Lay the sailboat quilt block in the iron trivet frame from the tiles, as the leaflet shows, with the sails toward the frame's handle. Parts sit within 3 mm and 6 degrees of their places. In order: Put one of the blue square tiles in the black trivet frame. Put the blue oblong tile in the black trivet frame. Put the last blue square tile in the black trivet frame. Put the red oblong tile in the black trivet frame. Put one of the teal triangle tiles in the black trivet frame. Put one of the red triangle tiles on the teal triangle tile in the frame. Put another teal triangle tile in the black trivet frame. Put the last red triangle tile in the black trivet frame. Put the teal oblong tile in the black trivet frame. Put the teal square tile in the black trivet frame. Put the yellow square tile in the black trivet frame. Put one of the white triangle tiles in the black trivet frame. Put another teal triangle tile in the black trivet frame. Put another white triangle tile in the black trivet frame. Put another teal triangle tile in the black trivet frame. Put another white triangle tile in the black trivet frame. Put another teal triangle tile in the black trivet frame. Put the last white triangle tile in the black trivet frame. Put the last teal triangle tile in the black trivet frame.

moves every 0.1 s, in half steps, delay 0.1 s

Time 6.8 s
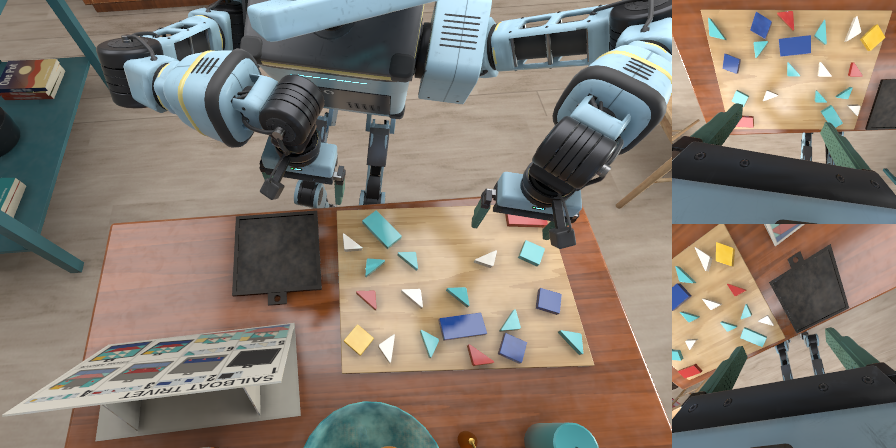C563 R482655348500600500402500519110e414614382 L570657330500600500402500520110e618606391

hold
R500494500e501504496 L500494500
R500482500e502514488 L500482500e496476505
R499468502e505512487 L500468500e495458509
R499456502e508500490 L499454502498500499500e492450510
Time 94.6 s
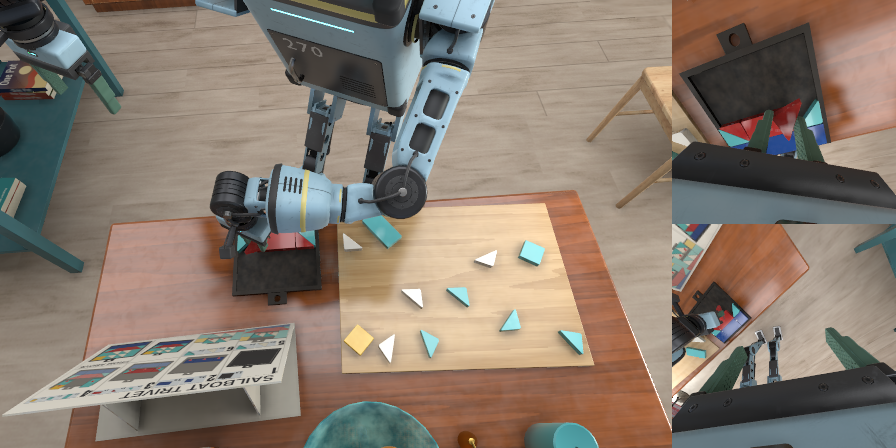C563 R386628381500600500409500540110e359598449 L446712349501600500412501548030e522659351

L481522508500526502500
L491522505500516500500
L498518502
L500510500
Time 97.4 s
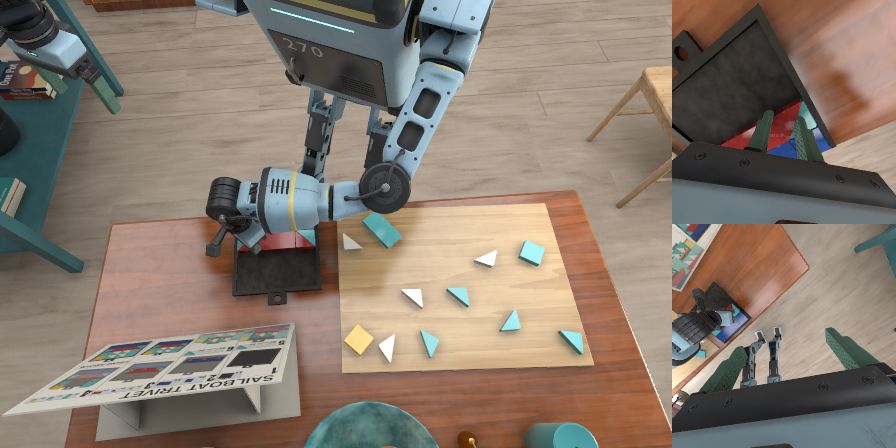C563 R386628381500600500409500540110e359598449 L441722351500600500424500565030e518661355

hold
hold
hold
hold
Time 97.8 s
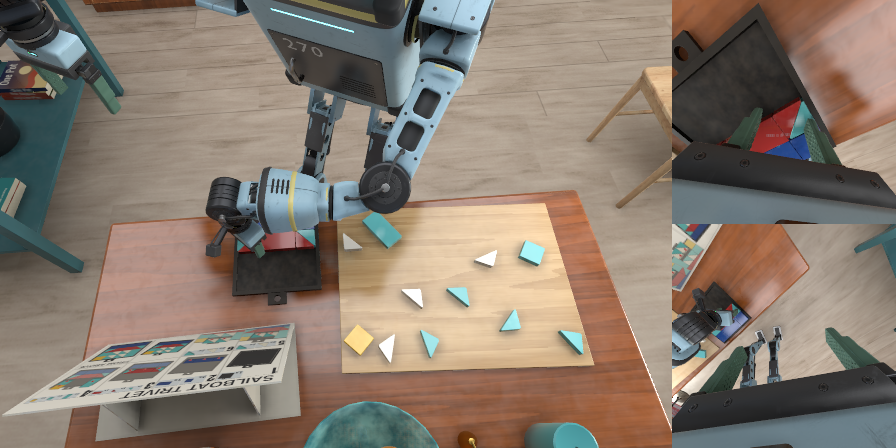C563 R386628381500600500409500540110e359598449 L441722352500600500424500565059e518661355

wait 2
L504484500
L510466501500496500500e512486483
L526458503500484500500e527488479
L544458505500472500500e545498479
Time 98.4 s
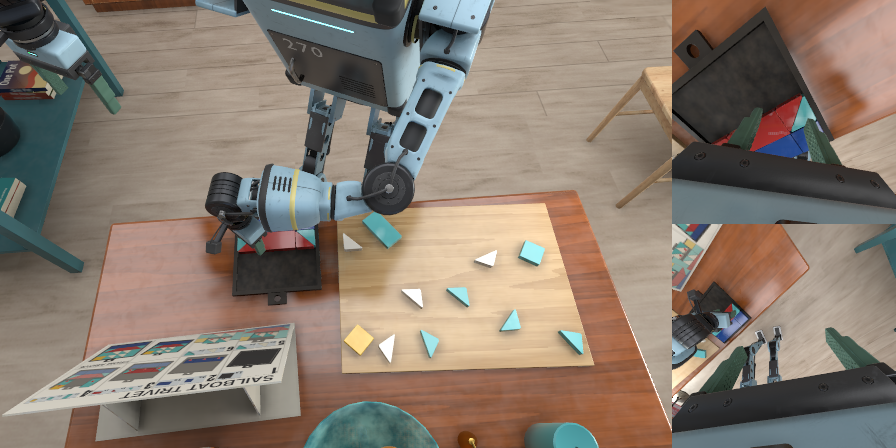C563 R386628381500600500409500540110e359598449 L443717352500600500422500563059e519660353

L562466507500466502500e561506479
L577480511500464500500
L585490512502464500500
L585498512502462500500
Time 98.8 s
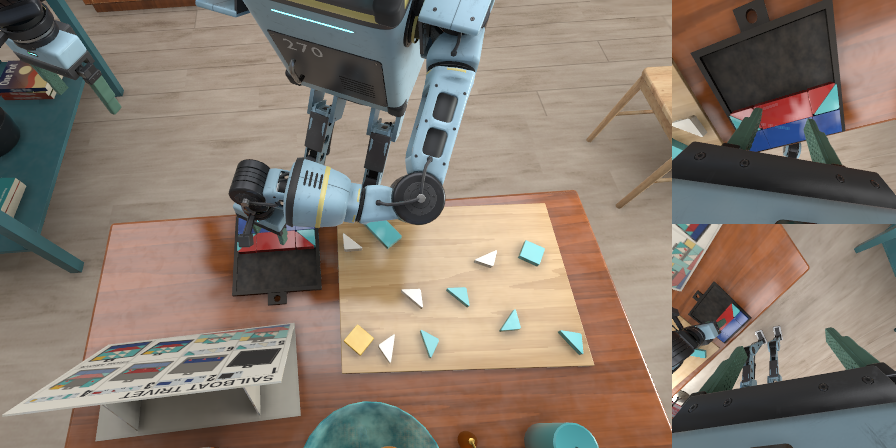C563 R387628381500600500409500540110e359598449 L458710354499600500409500541059e532661348

L587502512500462498500
L587502512500462498500
L585502512500464500500
L585502512500464500500e584506508
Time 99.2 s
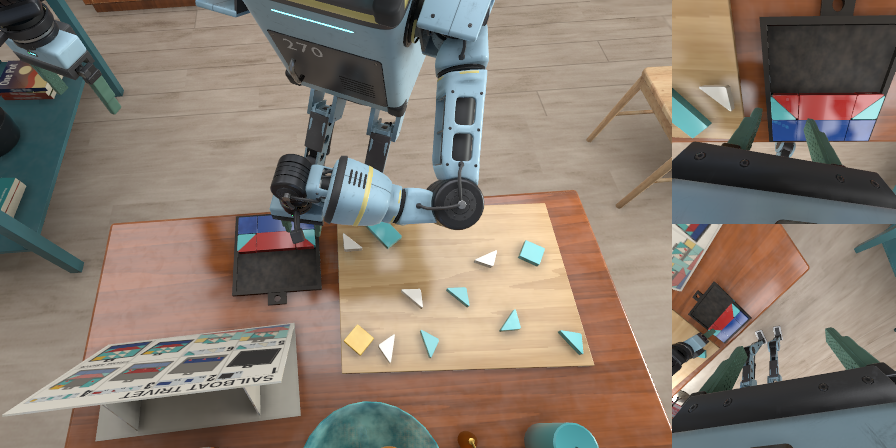C563 R386628381500600500409500540110e359598449 L477710356500600500401500513059e550666348

L585500512500462500500e583500512
L585500512500462500500e585500516
L585502512502464498500e584496520
L585502512502464498500
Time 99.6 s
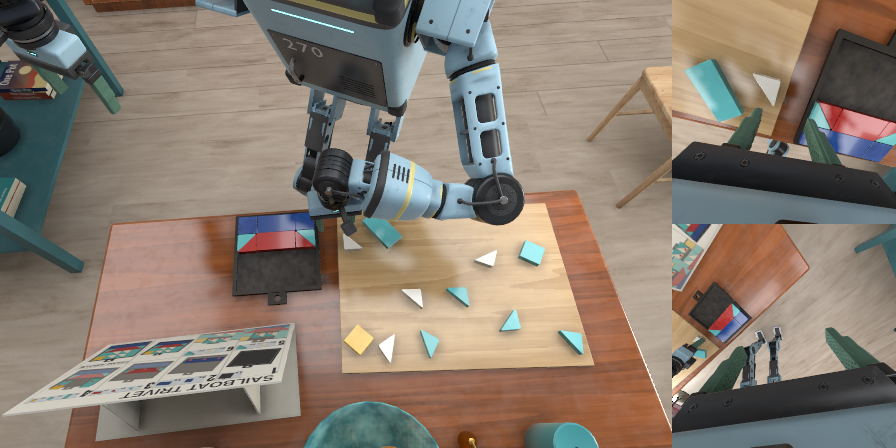C563 R386628381500600500409500540110e359598449 L496710359499600499401499484059e569666351

L583502512500464500500
L579506511500462500500
L570510508500462500500
L558514507500464500500
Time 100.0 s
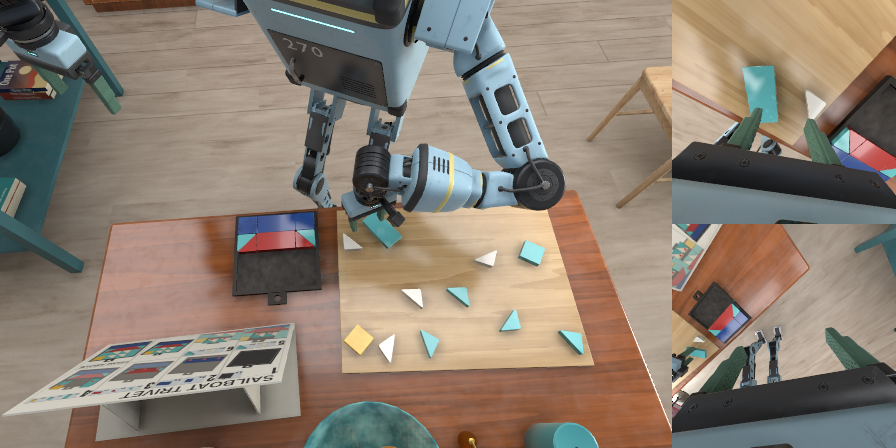C563 R387628381500600500409500540110e359598449 L514711362500600500410499457059e589664357

L541520507500468500500
L528526505500474500500
L514524502500486500500
L506518501
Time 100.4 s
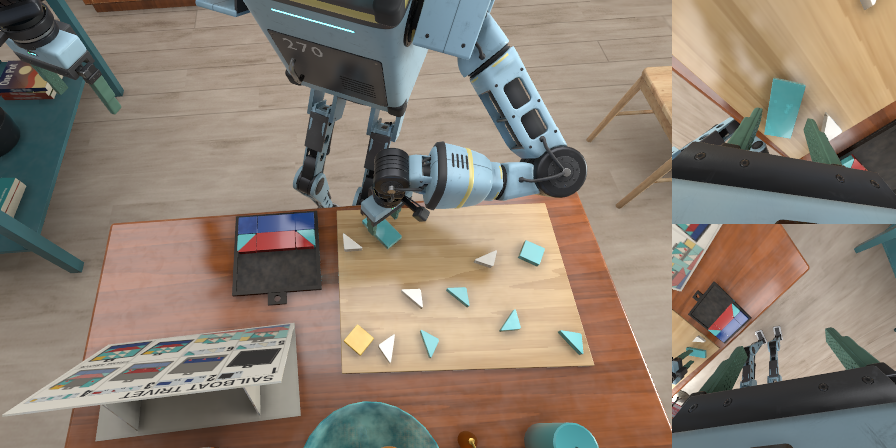C563 R387628381500600500409500540110e359598449 L522716363499600500422499438059e599662363

L502510500
hold
hold
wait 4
L496510502
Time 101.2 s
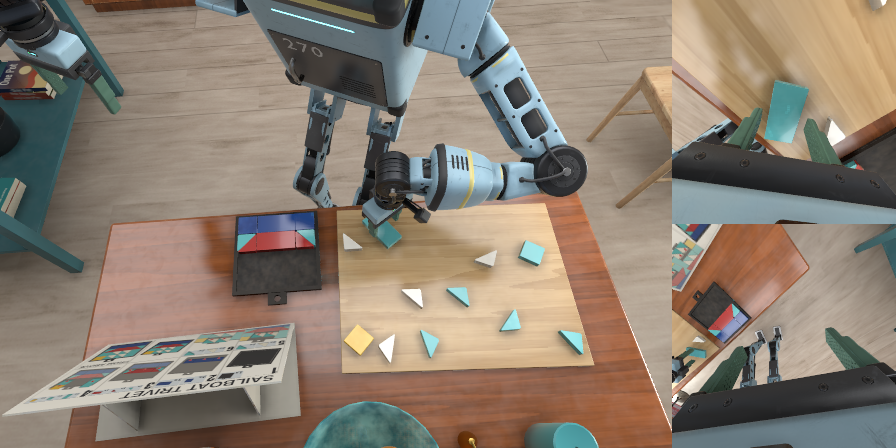C563 R386628381500600500409500540110e359598449 L523717363499600500422499437059e600662364

L494518503500498498500
L496522504
L500522502
L502516500
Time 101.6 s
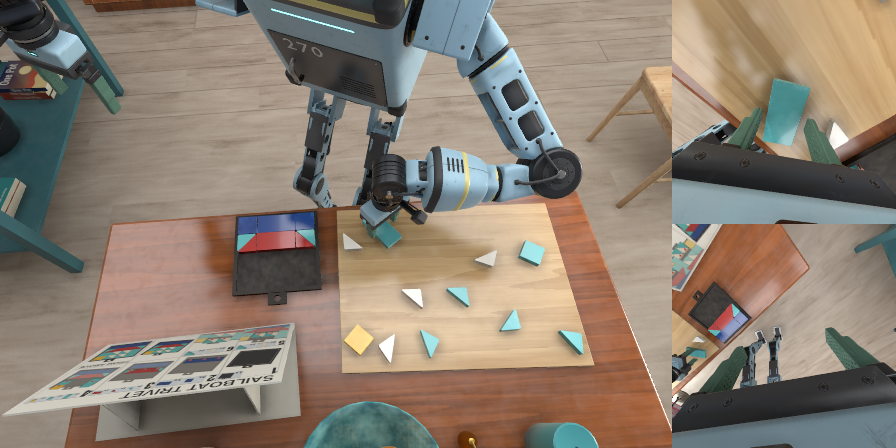C563 R386628381500600500409500540110e359598449 L522720363500600500423500437059e598664365

L500508500
hold
L500502500
hold
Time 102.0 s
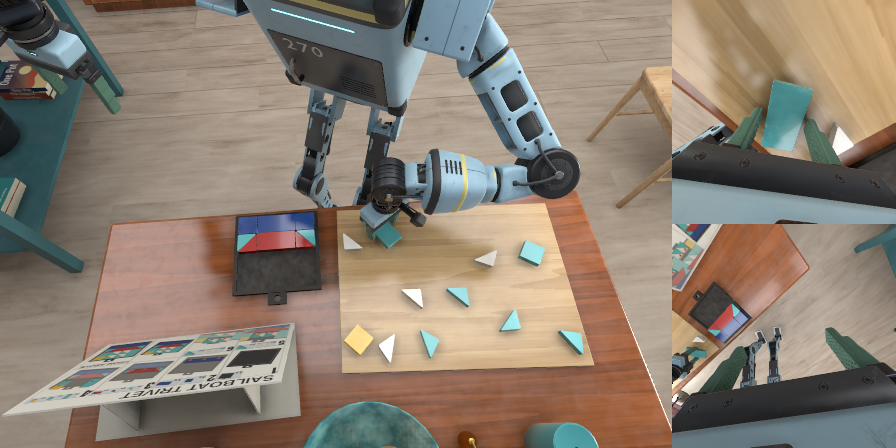C563 R387628381500600500409500540110e359598449 L522723364500600500423500437059e598665365

hold
L500498500500500500484
hold
hold
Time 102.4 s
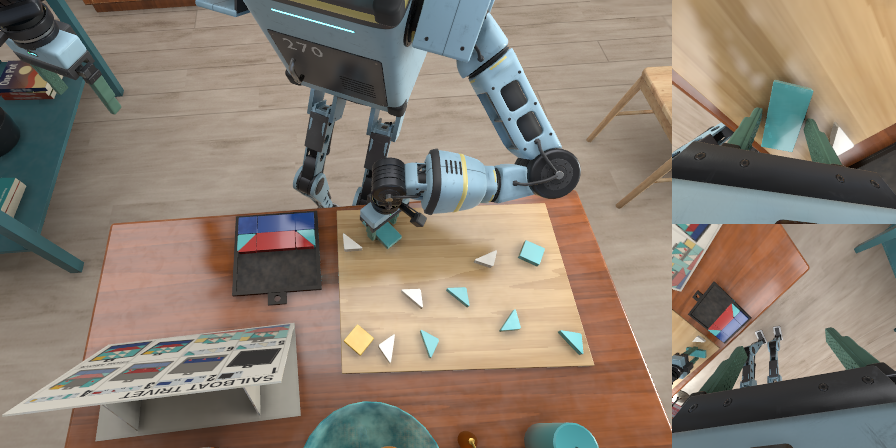C563 R387628381500600500409500540110e359598449 L522723364500600500423500437054e598665365

hold
hold
L500500500500500500494
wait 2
L498484498
L493466495e494488485
L475450487500504500500e475490473
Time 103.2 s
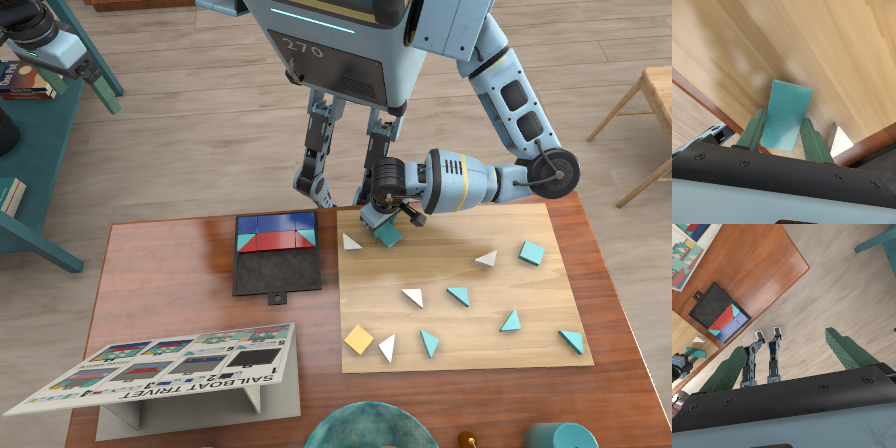C563 R387628381500600500409500540110e359598449 L522722363500600500423500437047e598665365

L454446477500510500500
L432458464500520500500
L416474456500528500500
L411488454500532500500
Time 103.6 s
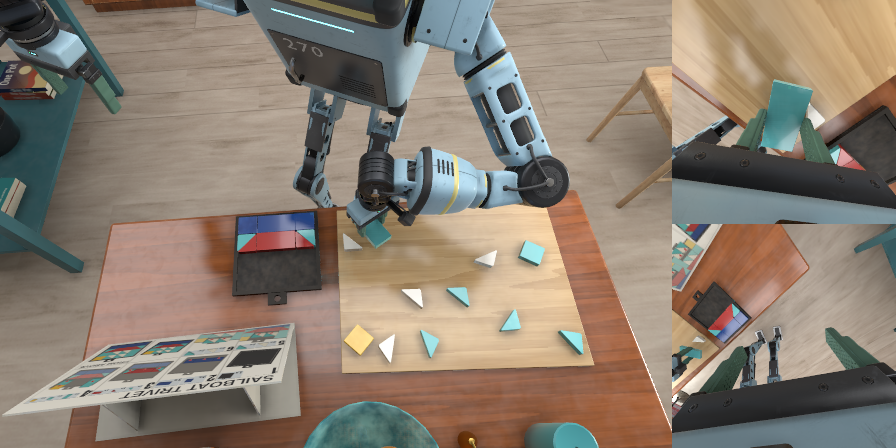C563 R387628381500600500409500540110e359598449 L512711358500600500417500444047e588665358

L409496451500534500500
L411500452500534500500
L413502454500536502500
L420508459500534502500e426488479
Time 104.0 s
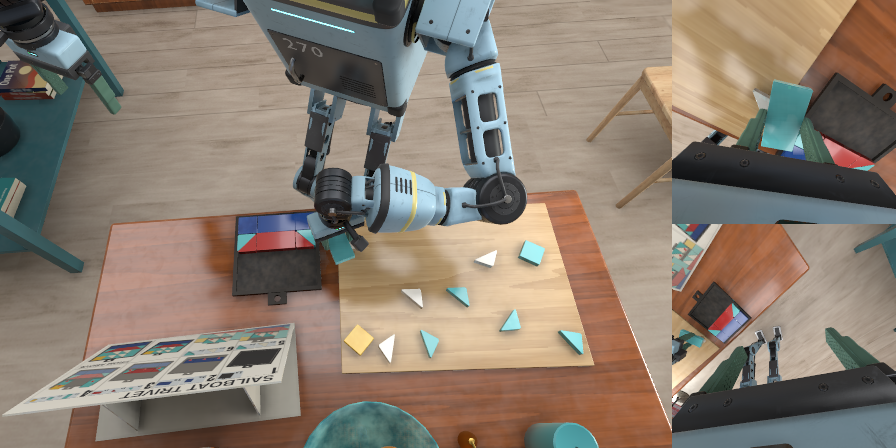C563 R386628381500600500409500540110e359598449 L492710347501600500406501466047e568666350

L432516464498532502500e435488485
L453526474498524500500
L470532484500516500500
L487530490500508502500
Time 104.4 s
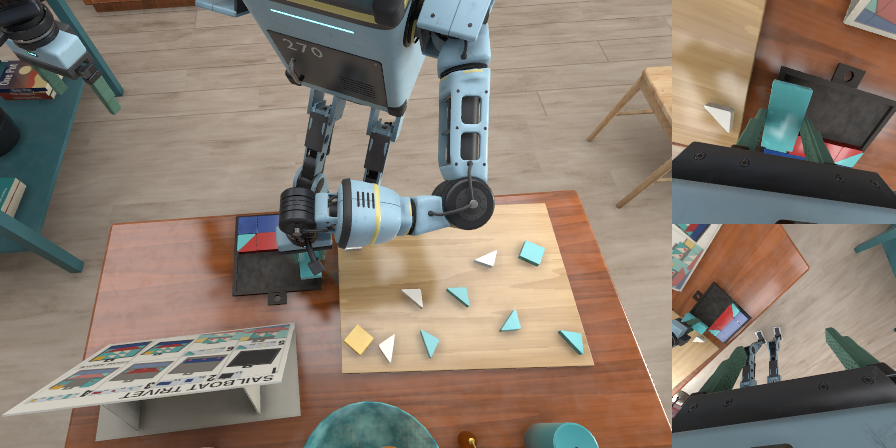C563 R386628381500600500409500540110e359598449 L477714340500600500401500489047e553664347

L496522498
L502510500
hold
hold
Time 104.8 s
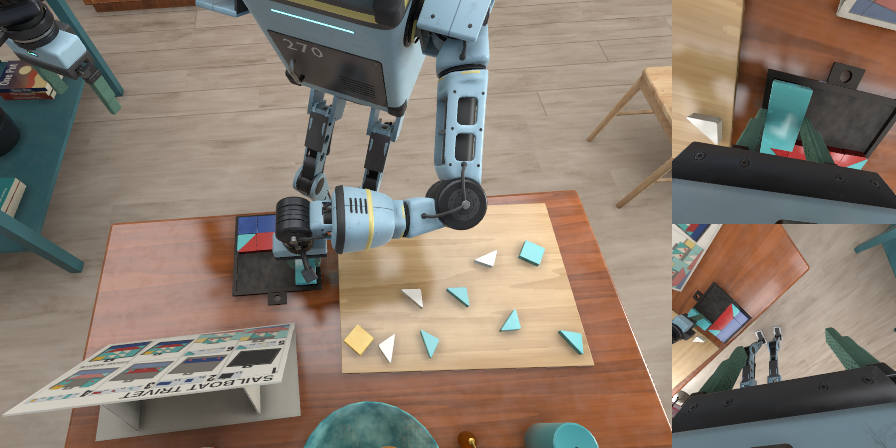C563 R387628381500600500409500540110e359598449 L475719339500600500400500493047e552666348

L500500500
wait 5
L500500502
L500500504500500498500
L500504502
L500508500
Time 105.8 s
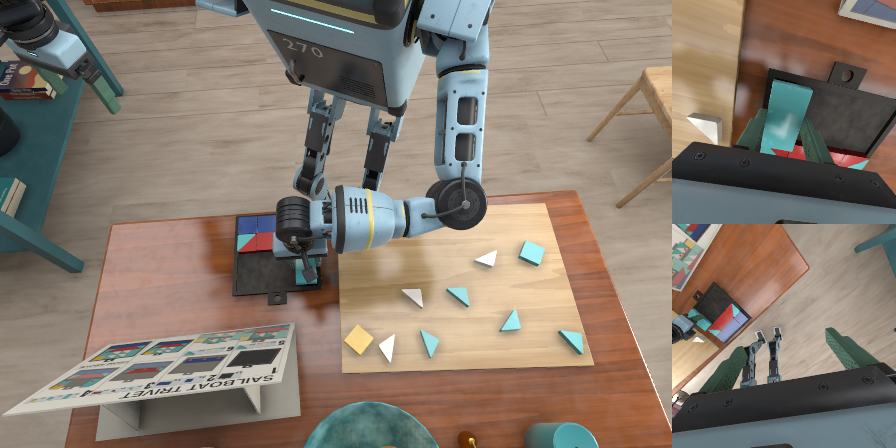C563 R387628381500600500409500540110e359598449 L476719339500600500400500493047e551666348

L500512500
L500512500
L500510500
L500508500
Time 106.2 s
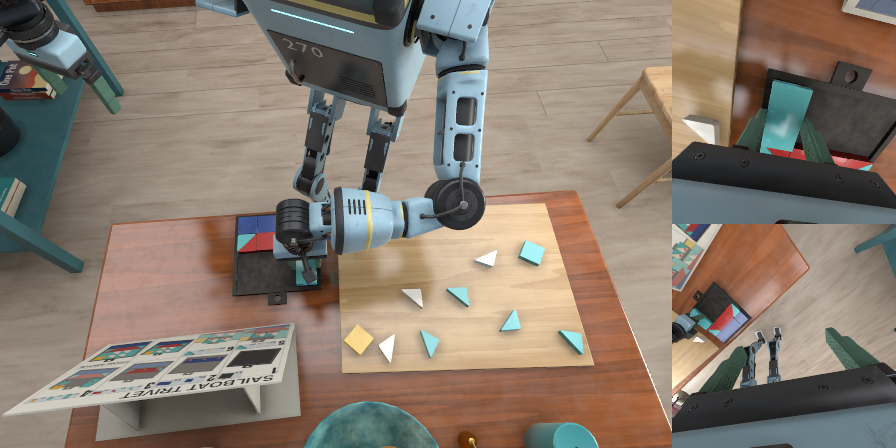C563 R386628381500600500409500540110e359598449 L476721339501600500400501493047e551667349

L500506500
L500504500
L500504500
hold
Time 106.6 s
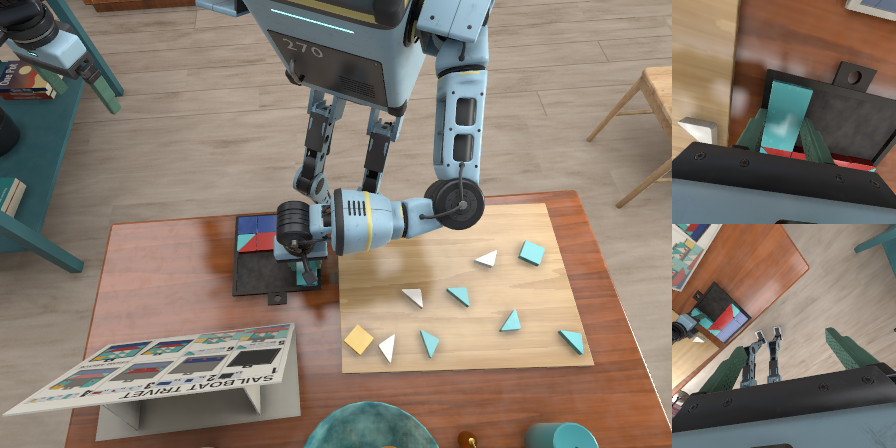C563 R386628381500600500409500540110e359598449 L476723339500600500400500493047e551667349

hold
L500502500500500500512
hold
hold
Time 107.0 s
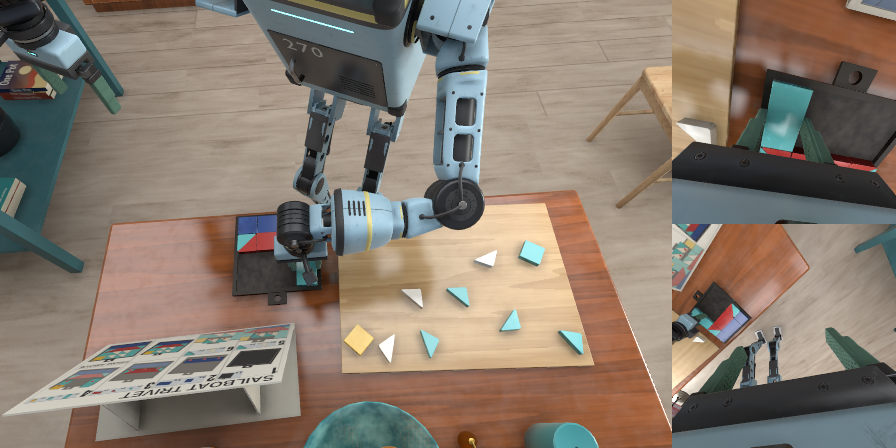C563 R386628381500600500409500540110e359598449 L476723339500600500400500493052e551668350

hold
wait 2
L502480500
L510462501
L530448501500502500500
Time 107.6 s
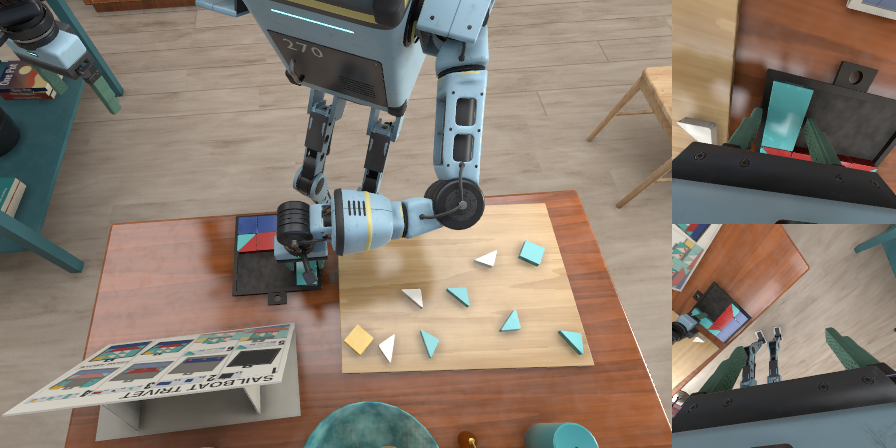C563 R386628381500600500409500540110e359598449 L476722339500600500400500493059e551667349

L554446502500504500500
L578458503500506500500e577474493
L594478505500506500500
L602492506502508500500
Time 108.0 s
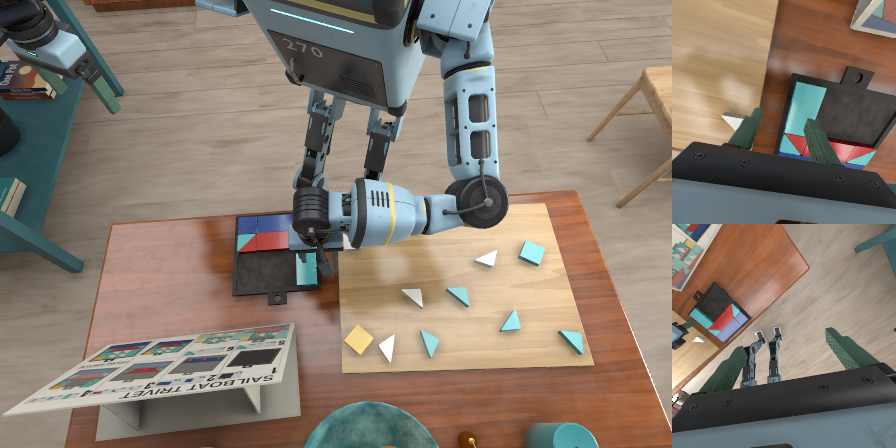C563 R386628381500600500409500540110e359598449 L487711339500600499400500495059e563663347

L604498506502510498500
L604500506500512498500
L604502506500514500500
L602500506502516500500
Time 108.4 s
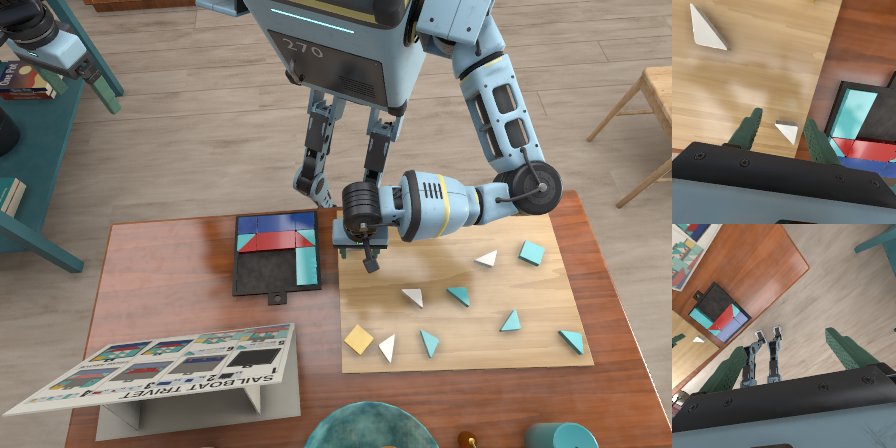C563 R386628381500600500409500540110e359598449 L510710341500600499400500503059e586658352

L604500506502516498500
L604502504500516498500
L602502504500516500500
L602500506502516500500
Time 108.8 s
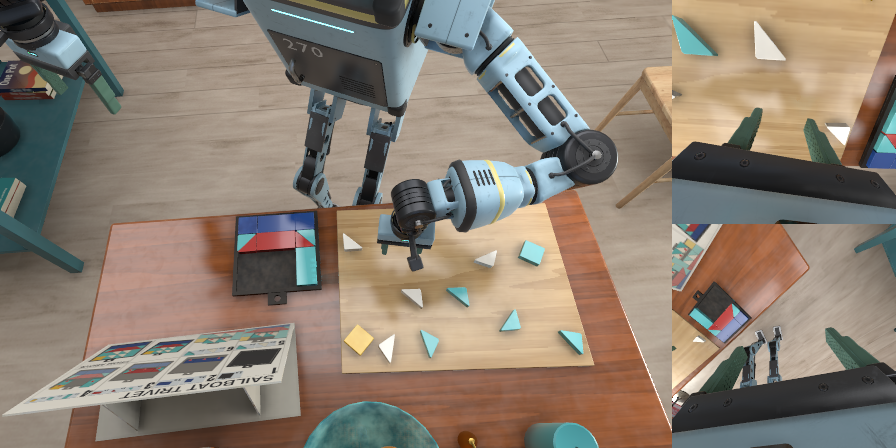C563 R387628381500600500409500540110e359598449 L533710342500600500401500515059e607648362

L604500506502516500500
L604500506500516500500
L604500506500516500500
L604500506500516500500
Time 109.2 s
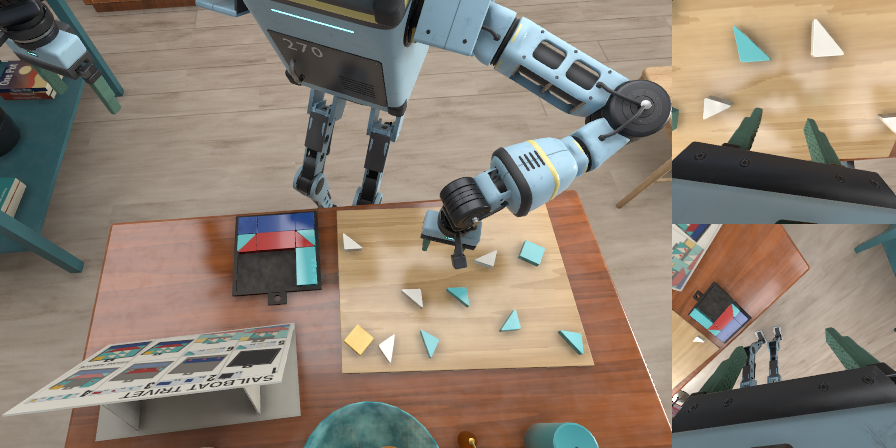C563 R387628381500600500409500540110e359598449 L556710343500600500404500528059e622631375

L604500506500516500500
L604500506500516498500e520434551
L604500506502514498500e515446548
L602500506502512500500
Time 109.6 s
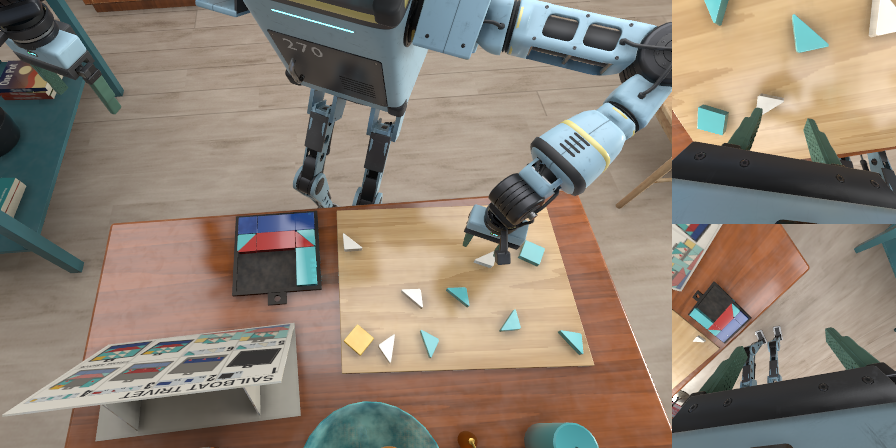C563 R386628381500600500409500540110e359598449 L579710345500600500408500540059e629614387

L600502505500510500500
L592506505500508500500
L580512505500508500500
L560520505
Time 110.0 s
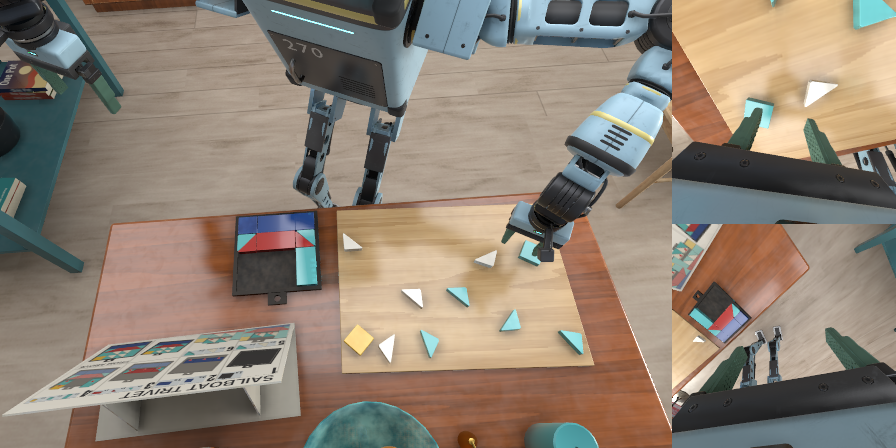C563 R386628381500600499409500540110e359598449 L601711346500600500411500546059e630604395

L540526503500502500500
L520526500
L506520501
L500510500
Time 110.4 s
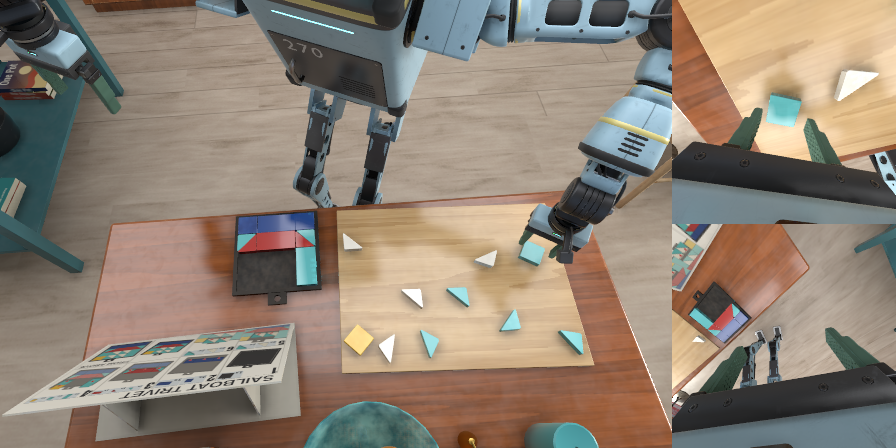C563 R387628381500600500409500540110e359598449 L611716346500600500413500549059e630604395

hold
L500500500
hold
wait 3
L500510500
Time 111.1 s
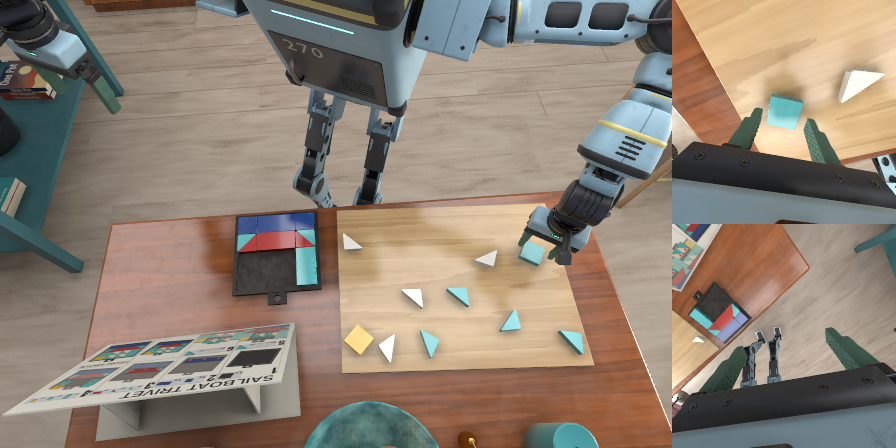C563 R386628381500600500409500540110e359598449 L611717346500600500413500549059e630605394

L500520500
L500524500
L500522500
L500516500
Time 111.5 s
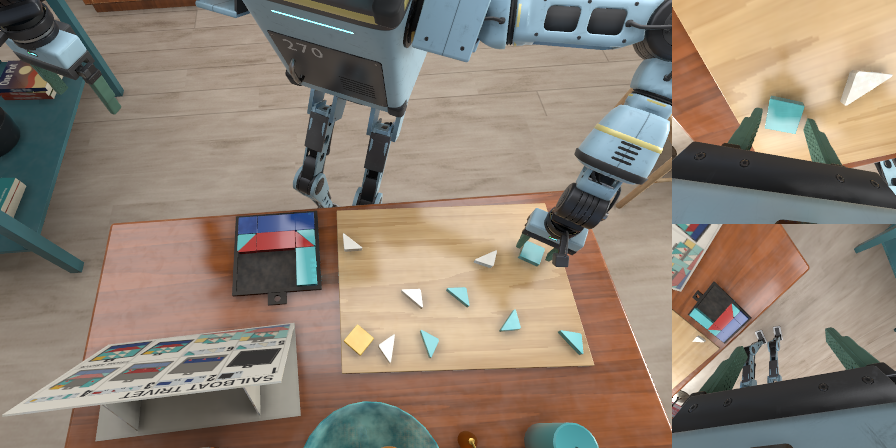C563 R387628381500600500409500540110e359598449 L611720346500600500413500549059e630607392

L500508500
hold
hold
hold
L500500500500500500484
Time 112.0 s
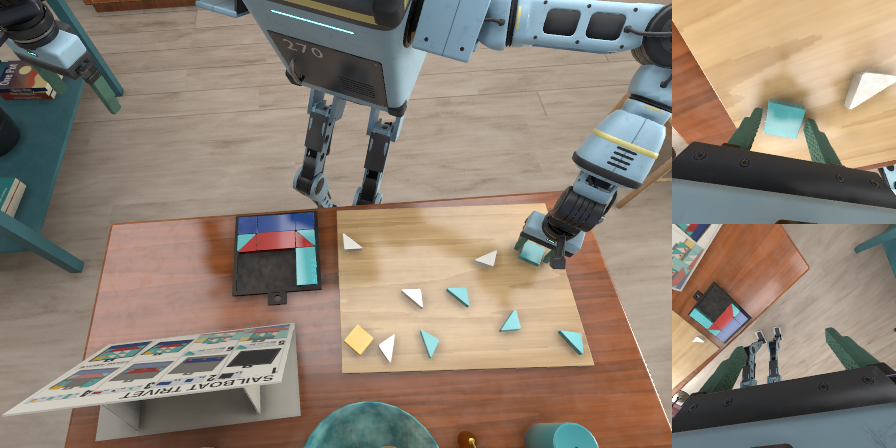C563 R386628381500600500409500540110e359598449 L611723346500600500413500549059e630609391

hold
hold
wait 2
L500500500500500498495
hold
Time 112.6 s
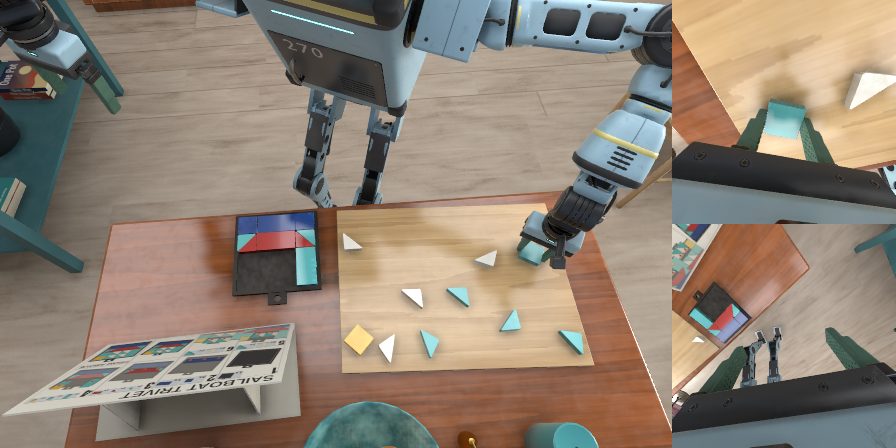C563 R386628381500600500409500540110e359598449 L611723346500600500413500549047e630608391

L500502500500500500500
hold
hold
L498484500
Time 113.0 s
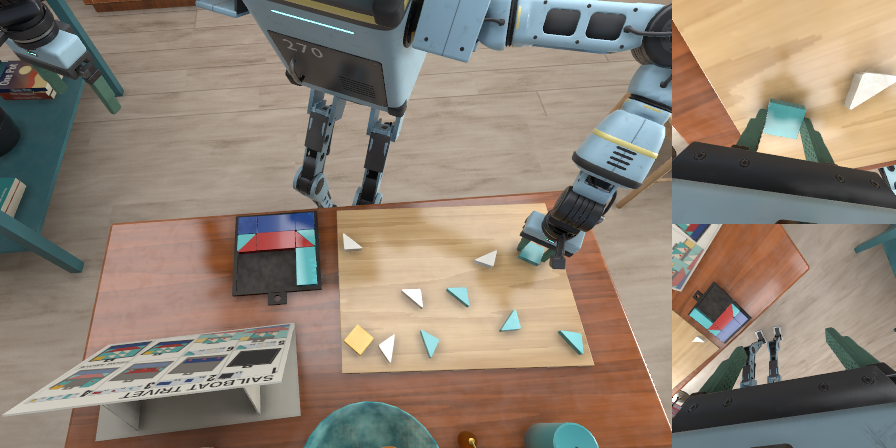C563 R386628381500600500409500540110e359598449 L611723346500600500413500549047e630609391

L492466499
L472450499500498500500
L446446498
L422458497500498500500e502504502
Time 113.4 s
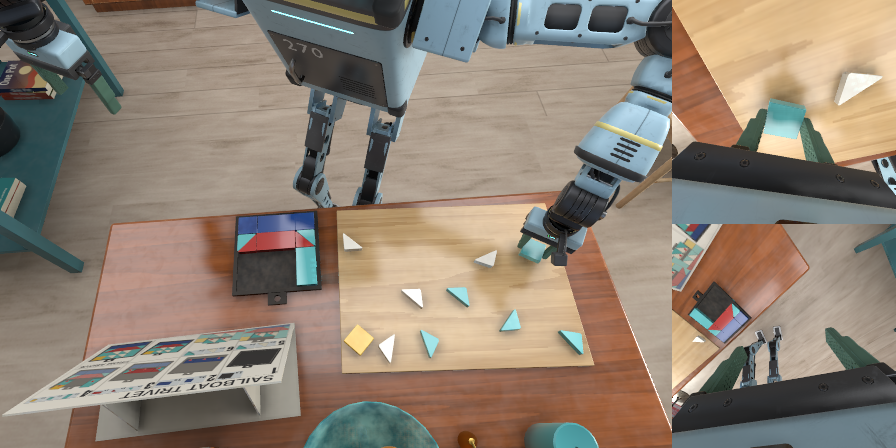C563 R387628381500600500409500540110e359598449 L608716346500600500412500548047e630605394

L404478497500496500500
L396492496500494500500
L396498496500494500500
L396500496500494500500
